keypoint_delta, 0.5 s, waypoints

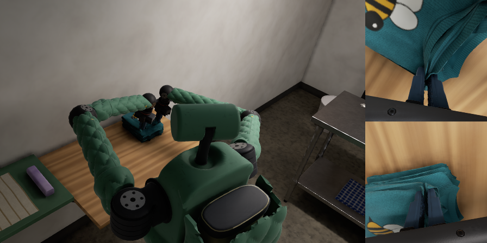R 13 1241 1686, -16 99 5, 73 15 -66, 7. L -75 1240 1590, -12 99 12, 92 15 -37, 7. Camera 2153, 8 59 80, 99 -13 0

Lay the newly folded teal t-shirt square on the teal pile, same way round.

R499512502499501500506501494 L498512500500500500509502496
